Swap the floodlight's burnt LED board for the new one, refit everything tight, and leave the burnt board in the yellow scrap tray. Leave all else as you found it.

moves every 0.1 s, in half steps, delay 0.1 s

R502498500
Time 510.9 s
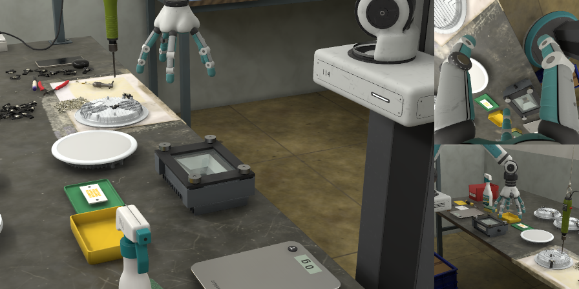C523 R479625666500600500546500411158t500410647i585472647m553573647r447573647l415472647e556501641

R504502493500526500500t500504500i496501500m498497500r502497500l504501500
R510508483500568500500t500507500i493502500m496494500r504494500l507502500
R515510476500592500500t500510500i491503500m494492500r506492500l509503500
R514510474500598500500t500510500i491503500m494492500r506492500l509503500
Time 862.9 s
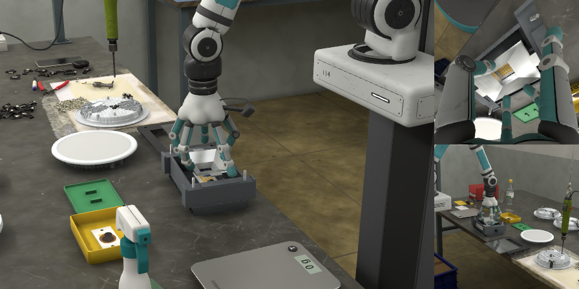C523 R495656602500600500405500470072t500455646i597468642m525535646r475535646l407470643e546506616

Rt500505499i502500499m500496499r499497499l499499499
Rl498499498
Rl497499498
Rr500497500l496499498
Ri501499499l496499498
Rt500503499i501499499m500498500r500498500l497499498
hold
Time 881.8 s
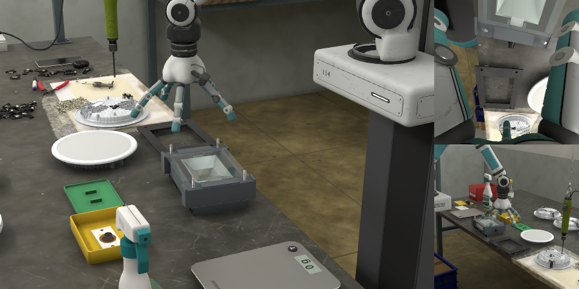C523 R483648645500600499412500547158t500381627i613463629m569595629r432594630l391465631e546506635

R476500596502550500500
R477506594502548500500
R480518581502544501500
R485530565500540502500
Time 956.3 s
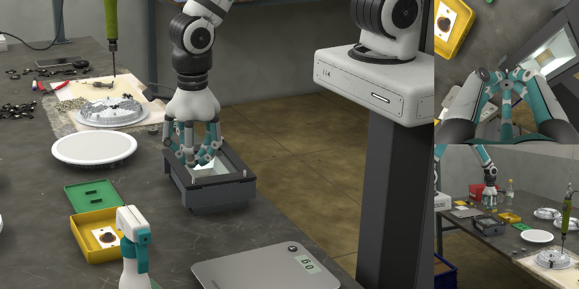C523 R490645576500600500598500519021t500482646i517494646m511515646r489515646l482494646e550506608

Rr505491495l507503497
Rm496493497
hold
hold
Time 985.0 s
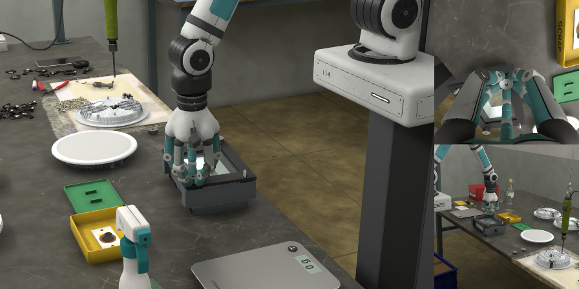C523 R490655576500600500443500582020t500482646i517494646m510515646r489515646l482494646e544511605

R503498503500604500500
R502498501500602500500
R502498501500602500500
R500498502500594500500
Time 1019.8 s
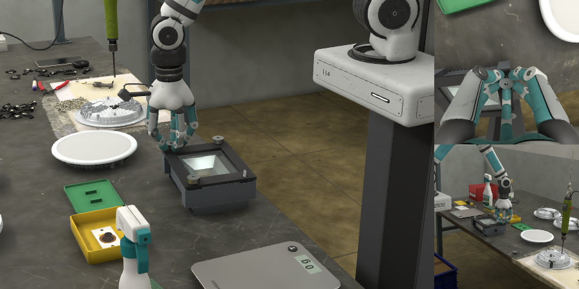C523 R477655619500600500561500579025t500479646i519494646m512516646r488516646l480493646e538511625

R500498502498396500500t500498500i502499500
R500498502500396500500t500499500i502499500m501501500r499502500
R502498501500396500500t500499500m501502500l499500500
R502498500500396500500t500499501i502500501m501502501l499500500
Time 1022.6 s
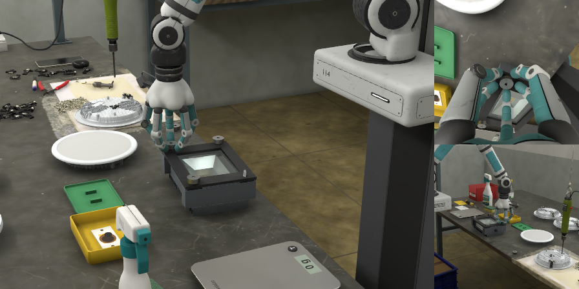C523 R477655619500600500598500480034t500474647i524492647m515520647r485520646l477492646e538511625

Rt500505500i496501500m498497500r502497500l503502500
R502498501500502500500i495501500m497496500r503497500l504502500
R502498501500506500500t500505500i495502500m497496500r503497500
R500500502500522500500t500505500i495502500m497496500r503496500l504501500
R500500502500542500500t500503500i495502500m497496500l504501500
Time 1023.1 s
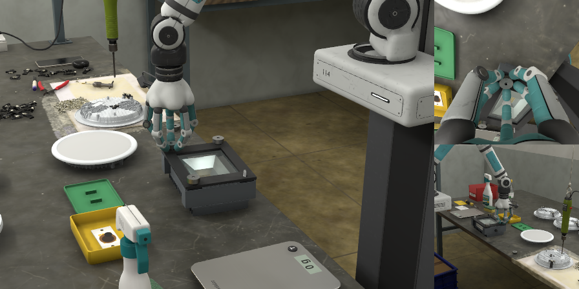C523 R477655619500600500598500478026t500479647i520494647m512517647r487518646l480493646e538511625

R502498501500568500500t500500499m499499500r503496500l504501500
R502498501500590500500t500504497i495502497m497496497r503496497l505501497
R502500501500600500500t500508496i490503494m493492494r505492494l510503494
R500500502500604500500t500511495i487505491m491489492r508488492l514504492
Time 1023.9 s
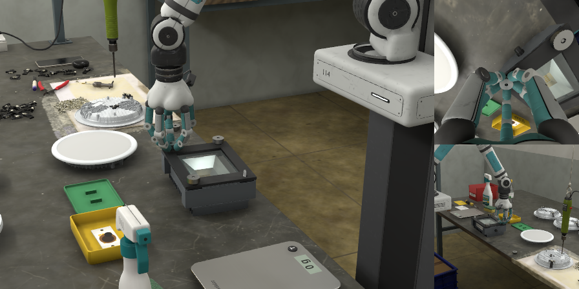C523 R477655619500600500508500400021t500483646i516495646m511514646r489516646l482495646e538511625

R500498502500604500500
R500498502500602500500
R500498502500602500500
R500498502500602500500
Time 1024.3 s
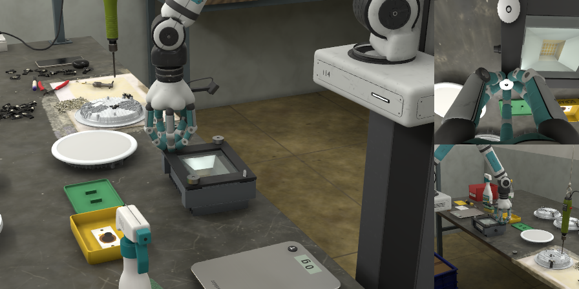C523 R477655619500600500436500423021t500483646i516495646m511514646r489516646l482495646e538511625

R500498502500602500500m490491493
R501498504500604500500
R501498504498604500500
R501498504500602500500
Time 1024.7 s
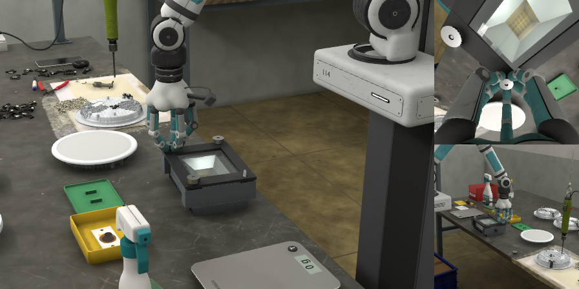C523 R477655619500600500402500481021t500483646i516495646m511514646r489516646l482495646e538511624

R501498504500602500500
R501498504500602500500
R503498503500604500500
R503498503500604500500
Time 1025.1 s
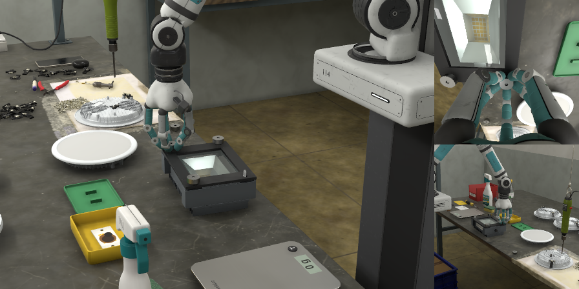C523 R476655619500600500417500556021t500482646i516495646m511515646r489515646l482494646e538511625

R503498503500602500500
R503498503500602500500
R503498503500602500500
R503498503502602500500
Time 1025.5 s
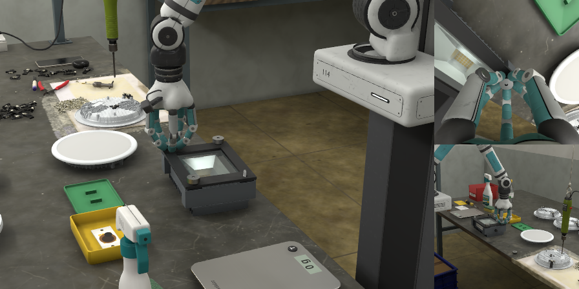C523 R476655619500600499480501598021t500482646i516495646m511514646r489515646l482494646e538511625

R503498503502604500500
R503498503500604500500
R504498501500602500500
R504498501500572500500i488505493m490491493l514502492
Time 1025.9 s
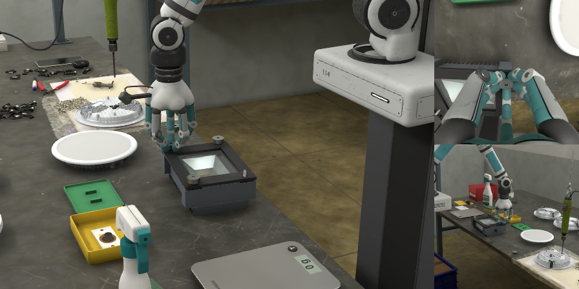C523 R476655619500600500555500584021t500482646i516495646m511514646r489515646l482494646e538511625

R502498501500530500500
hold
hold
R502498501500498500500t500506497i492503496m493494496r505493496l509502495
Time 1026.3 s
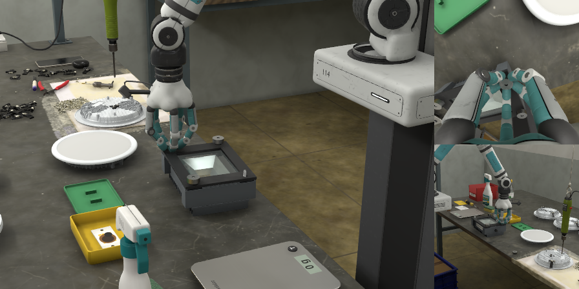C523 R476655619500600500584500554021t500482646i516495646m510515646r489515646l482494646e538511625

R502498501500496500500t500501499i498501499m498499499r501498499l502500499
R504498501500488500500t500499500i501500500m501500500r500501500l499500500
R504498501500472500500m501501500
R502498500500440500500t500499500i501500500r500501500
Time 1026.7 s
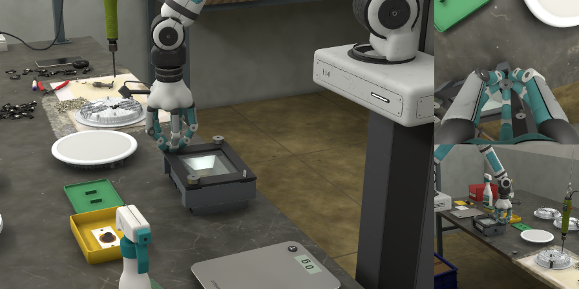C523 R476655619500600500582500557023t500481647i517495647m511515646r488516646l481493646e538511625

R502498500500410500500m501501500l499500500
R502498501500398500500t500497500i503498500m502503500r498503500l496499500
R502498501500396500500t500495499i505497499m503504500r497504500l495498500
R500498502500396500500t500495499i505497499r498503500l496499500
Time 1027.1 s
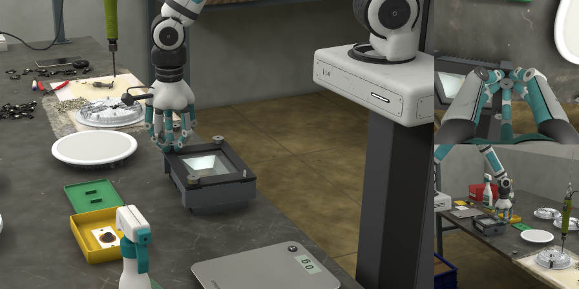C523 R477655619500600500545500589025t500479647i519495647m512517646r488517646l480493646e538511625

R500498500500396500500t500498500i503499500l499500500
R500498500500396500500
R502498501500396500500
R502500501500396500500
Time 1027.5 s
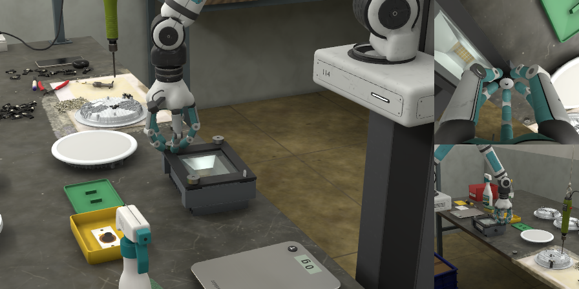C523 R476655619500600500459500591034t500475647i524492646m514520646r485520646l476492646e538511625

R500500502500396500500
R500498500500396500500
R502498501500396500500
R502498501500396500500
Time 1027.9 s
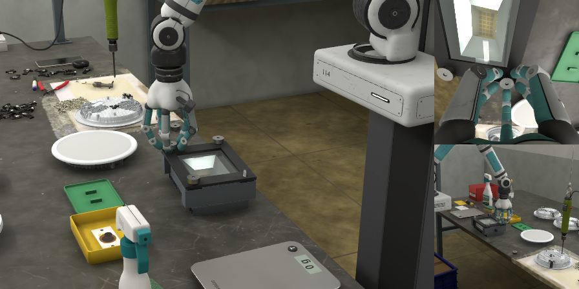C523 R476655619500600500406500535034t500475647i524492647m514520646r485520646l476492646e538511625

R500498502500396500500
R500498500500396500500
R502498500500396500500
R502498501500396500500
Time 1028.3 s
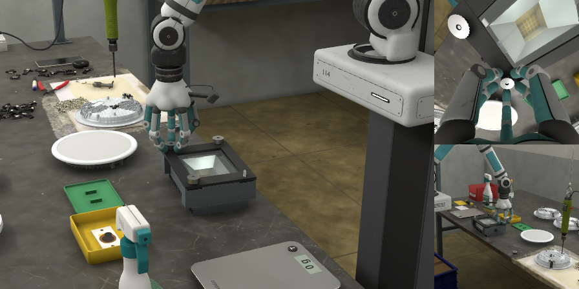C523 R476655619500600500409500458034t500475647i524492647m514520646r485520646l476492646e538511625

R502498501500396500500
R500500502500396500500
R500500500500396500500
R502498500500396500500
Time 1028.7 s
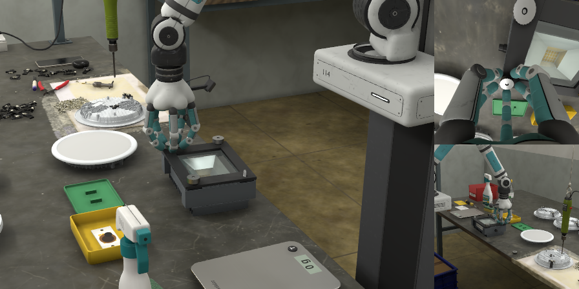C523 R477655619500600500467500406034t500475647i524492647m514520646r485520646l476492646e538511625

R502498501500396500500
R502498501500396500500
R500498502500396500500
R500498502500396500500
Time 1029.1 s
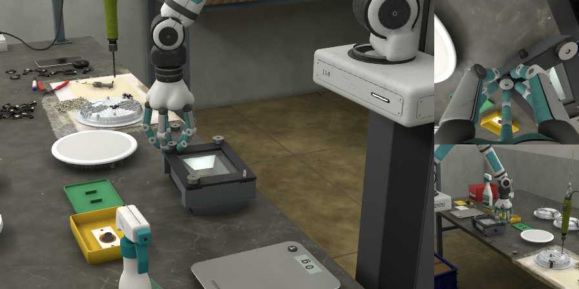C523 R477655619500600500543500410034t500475647i524492647m514520646r485520646l476492646e538511625

R502498501500396500500
R502498500500398500500
R502498500498428500500
R502500501498470500500
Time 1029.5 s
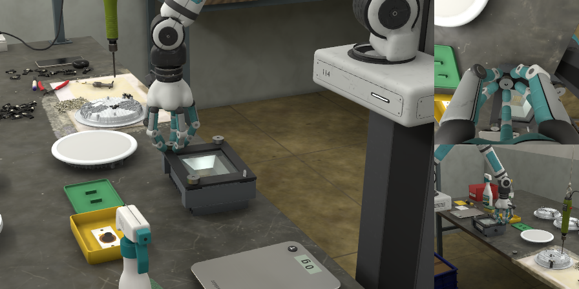C523 R477655619500600500594500467034t500475647i524492647m514520646r485520646l476492646e538511625

R500500502500494500500
R500498502
Rt500501500
Rt500505500i496501500m498497500r502497500l503501500
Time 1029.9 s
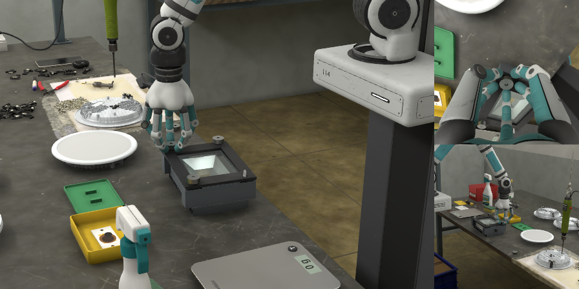C523 R476655619500600500598500480034t500475647i524492647m514520646r485520646l476492646e538511625

Rt500505500i495501500m497496500r503497500l504501500
R502498501500502500500t500505500i495501500r503497500
R502498501500504500500t500505500i495502500m497496500r503496500l504501500
R502500500500516500500i495502500m497496500l504501500
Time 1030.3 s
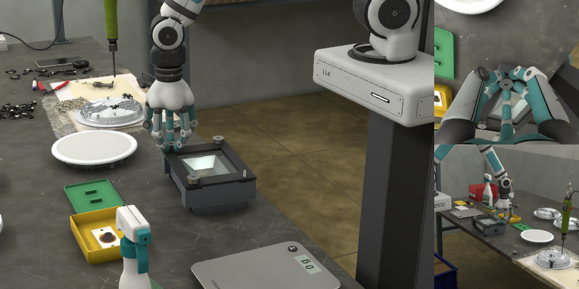C523 R477655619500600500598500479026t500480647i520493647m512517647r488517646l479493646e538511625

R502500500500534500500t500500499r499500500l504501500
R502500501500560500500t500505497i496502497m498497497r502496497l504501498
R502500501500586500500t500509495i491503494m494493494r505491494l508503495
R502500501500600500500t500512494i487504492m492489492r508487492l513504492
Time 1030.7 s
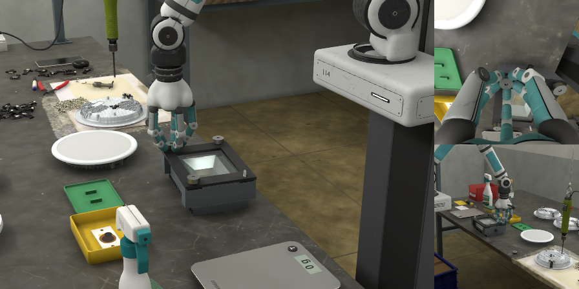C523 R477655619500600500589500455023t500481647i517494647m511515647r488517647l481494647e538511625

R502498501500602500500t500511495m492490493r508488493
R502498501500602500500
R500498502500602500500
R500498502500604500500r507488493
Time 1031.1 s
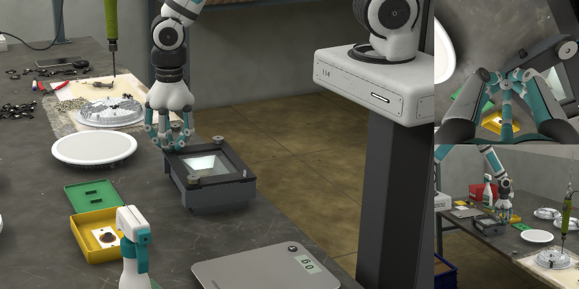C523 R477655619500600500524500403021t500482647i516495646m511515646r490516646l482495646e538511625

R500498500500604500500
R500498502500602500500
R500498502500602500500
R500498502500602500500
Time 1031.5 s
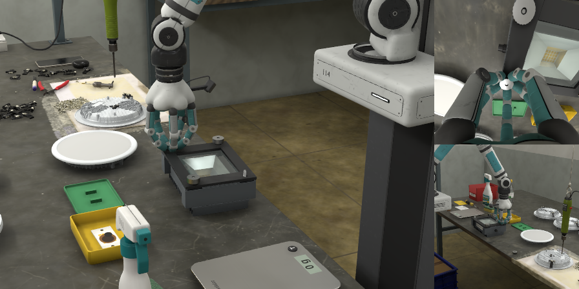C523 R477655619500600500457500410021t500483647i517495646m511515646r490516646l482495646e538511625

R500498502500602500500
R500498502500604500500
R500498502500604500500
R500498502500602500500
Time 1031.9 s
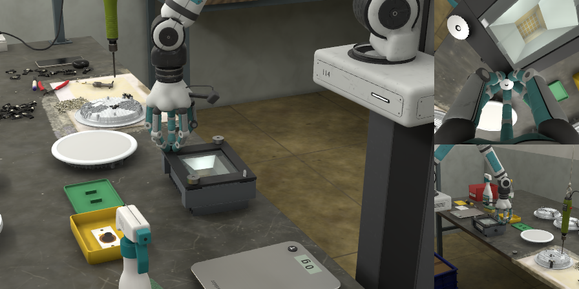C523 R477655619500600500403500476021t500482647i517495646m511515646r490516646l482495645e538511625

R501498504500602500500
R501498504500604500500m491490493r506487493l511503494
R501498504500604500500
R501498504500602500500
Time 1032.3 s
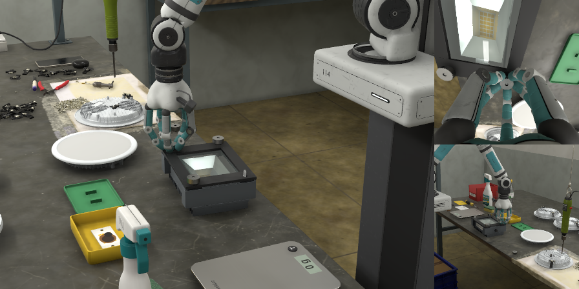C523 R477655619500600500414500551021t500482647i517495646m511515646r490516646l483494645e538511625

R503498503500602500500
R503498503500602500500
R503498503500604500500
R503498503500604500500
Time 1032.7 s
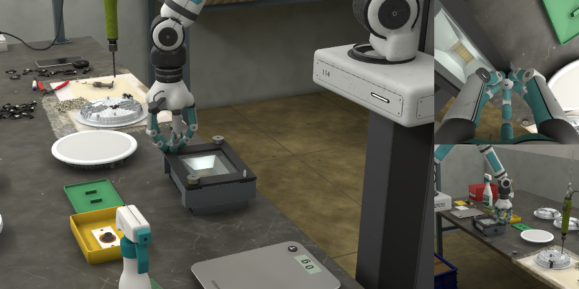C523 R476655619500600500474500597020t500482647i517495646m511514646r489515646l483494645e538511625

R503498503500602500500
R503498503500602500500
R503498503502602500500
R502498501502602500500i488503493m492491494r506489494
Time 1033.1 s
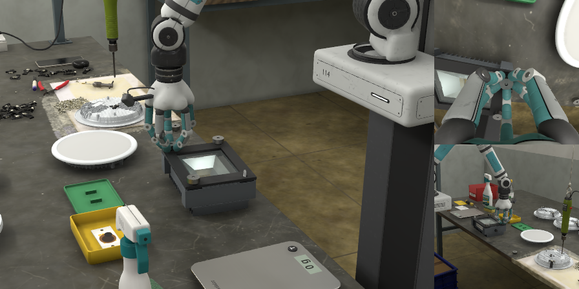C523 R476655619500600500550501587020t500482647i517495646m510514646r489515646l482494646e538511625

R502498501500584500500
R502498501500544500500
hold
hold
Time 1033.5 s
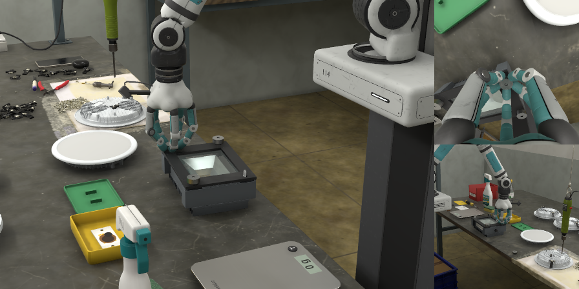C523 R476655619500600500584500554020t500482647i517495646m510515646r489515646l482494646e538511625

R502498501500498500500t500508496i492501496m495494496r504492496l507503496
R502498501500496500500t500503499i497500499m498498499r502497499l503501499
R502498501500486500500t500499500i501500500m500501500r500501500l499500500
R502498501500472500500
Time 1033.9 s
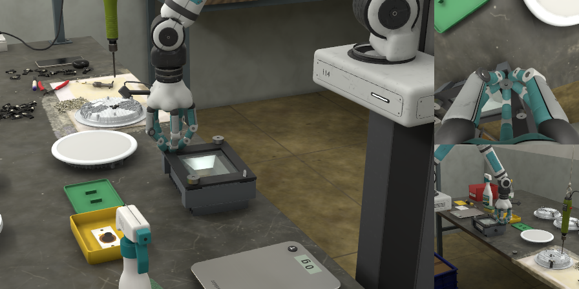C523 R476655619500600500583500556022t500481647i517495646m510515646r488516646l481493646e538511625

R502498501500442500500m501500500r500501500
R502498501500412500500t500499500i500499500m501500500r499501500l499500500
R502498501500398500500t500498500i502499500m502502500r498502500l498500500
R502498500500396500500t500494499i505497500m504504500r497504500l495499500
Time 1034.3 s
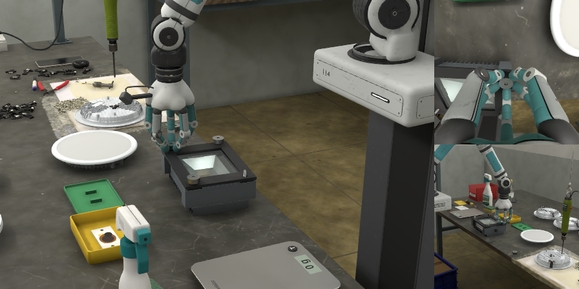C523 R477655619500600500545500589025t500479648i519495646m511516646r488517646l480493646e538511625

R502498500500396500500i506497500m503504500
R500498502500396500500t500497499i504498500r499502500
R500498502500396500500i502500500l499500500
R500500502500396500500t500501500
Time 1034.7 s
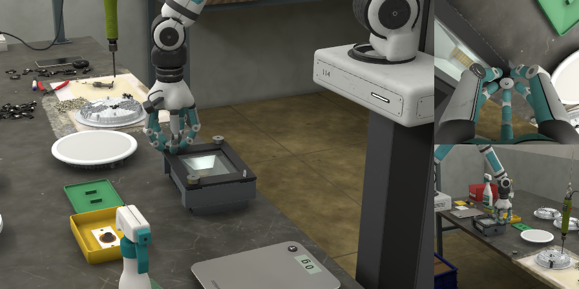C523 R477655619500600500468500595034t500474646i524492646m514520646r486520646l476492646e538511625

R502500500500396500500
R502498500500396500500
R502498501500396500500
R500498502500396500500
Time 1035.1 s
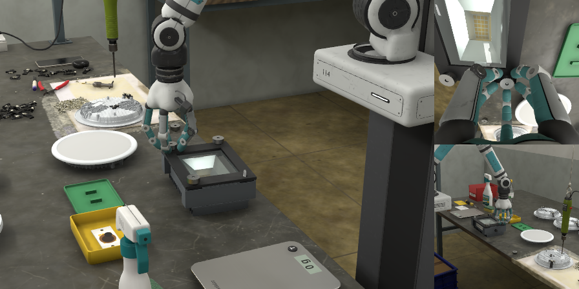C523 R477655619500600500410500544034t500475647i525493646m514520646r486520646l476492646e538511625

R500498502500396500500
R500498502500396500500
R502498500500396500500
R502498500500396500500
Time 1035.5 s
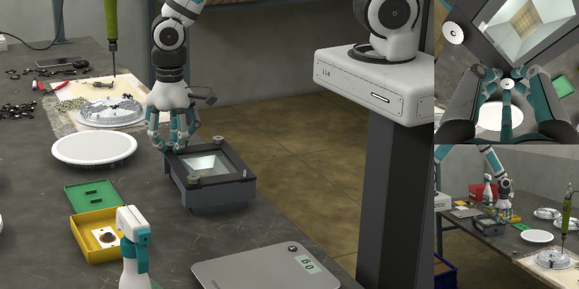C523 R477655619500600500406500467034t500475647i525493646m514520646r486520646l476492646e538511625

R502498501500396500500
R500500502500396500500
R500500502500396500500
R502498501500396500500
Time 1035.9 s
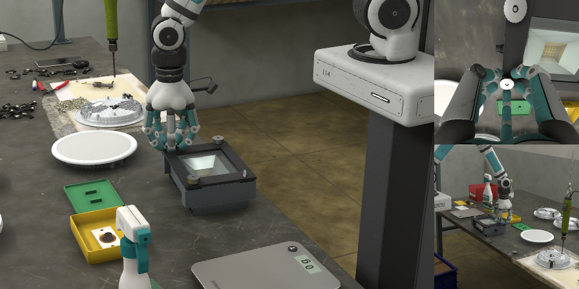C523 R477655619500600500448500414034t500475647i525493646m514520646r486520646l476492646e538511625

R502498501500396500500
R502498500500396500500
R500498500500394502500
R500498502500394502500
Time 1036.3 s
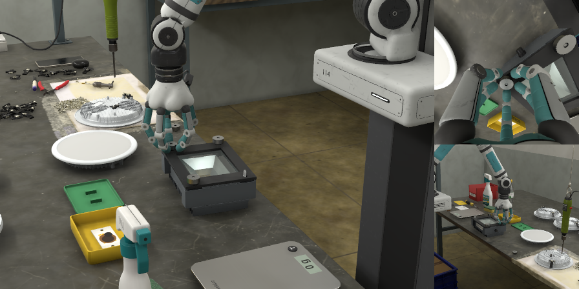C523 R477655619500600500524500403034t500475647i525493646m514520646r486520646l476492646e538511625

R502498501500396500500
R502498501500398500500
R502500500500398500500
R502500500500426500500
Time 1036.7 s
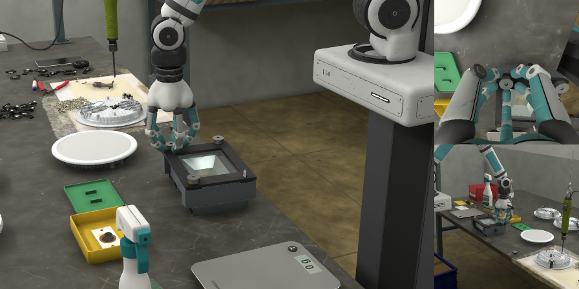C523 R477655619500600500591500458034t500475647i525493646m514520646r486520646l476492646e538511625

R500498502500470500500
hold
hold
Rt500501500
R502498500t500504500i496501500m499497500r502497500l503501500
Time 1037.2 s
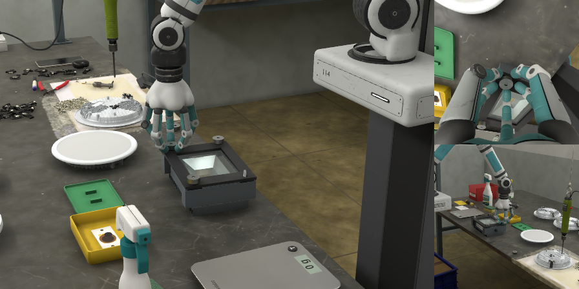C523 R477655619500600500598500480034t500475647i525493646m514520646r486520646l476492646e538511625

R502498500500502500500t500505500i493502500m498497500r502496500l506502500
R502498501500506500500t500505500i496501500m498497500r502496500l509503500
R502500501500522500500t500505500i495501500m498497500r503496500l504501500
R502500501500542500500t500504500i495501500m498497500r503496500l499500500
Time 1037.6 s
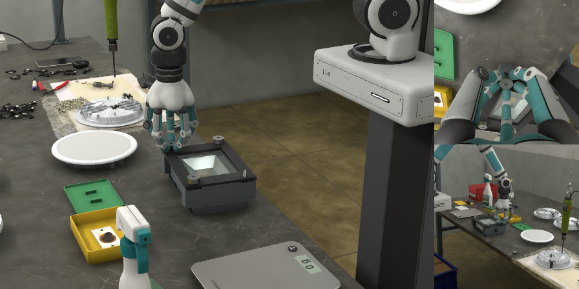C523 R477655619500600500597500476026t500480647i520494646m513517646r488517646l481494647e538511625

R502500501500568500500t500500499i496501500m498497501l499500500
R502498501500590500500t500502499i498501499m499499500r501498499l503501499
R502498501500598500500t500507497i493503496m496495497r504493496l509503496
R500500500500600500500t500511495i488505493m493491493r507488492l515504493
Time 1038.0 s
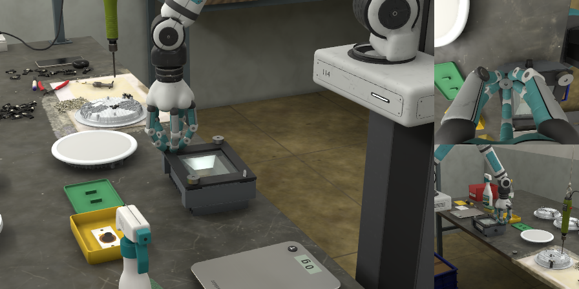C523 R477655619500600500569500428023t500480647i518494647m511515647r489516647l480494647e538511625

R500500502500602500500t500512494i486505492m492489492r509485491l516504492
R500498502500602500500
R502498501500602500500r507485491
R502498501500602500500
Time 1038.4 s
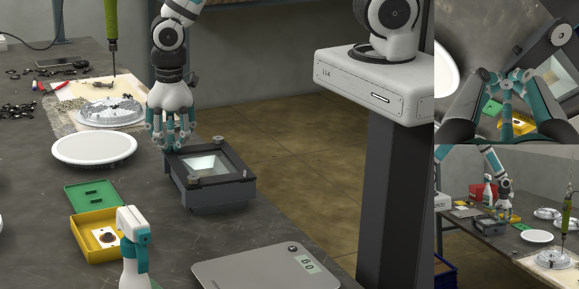C523 R477655619500600500500500400020t500482646i517495646m511514646r491516646l482495646e538511625

R500498502500602500500i486505492
R500498502500602500500
R500498502500602500500
R500498502500602500500m491490493r505485492l513503493
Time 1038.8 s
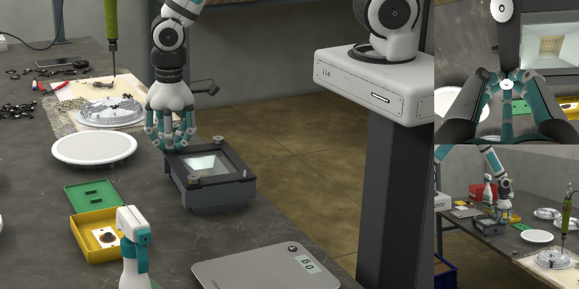C523 R477656619500600500430500429020t500482646i517495646m511514646r491516646l482495646e538511625

R502498501500602500500
R502498501500602500500
R501498504500602500500
R501498504500602500500
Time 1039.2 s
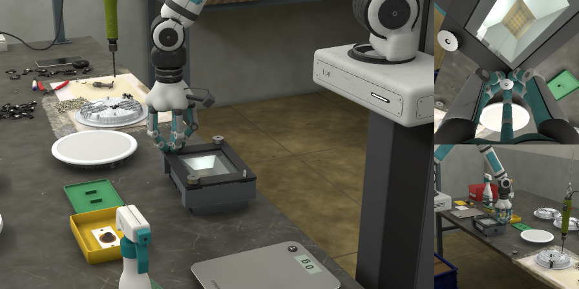C523 R477656619500600500400500498020t500482646i517495646m511514646r491516646l482495646e538511625

R503498503500602500500
R503498503500602500500m491491493r505484492
R503498503500598500500
R503498503500580500500
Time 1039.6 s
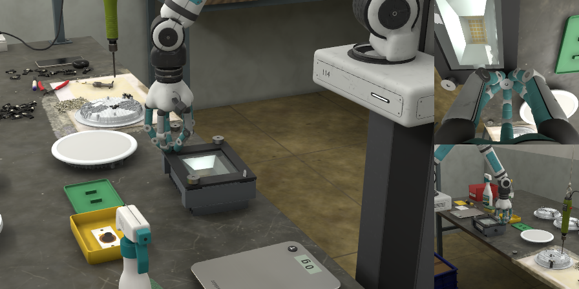C523 R476656619500600500426500568020t500482647i517495646m511514646r490516646l482495646e537511625

R503498503500564500500
R503498503500558500500
R503498503500556500500
R502498501500554500500
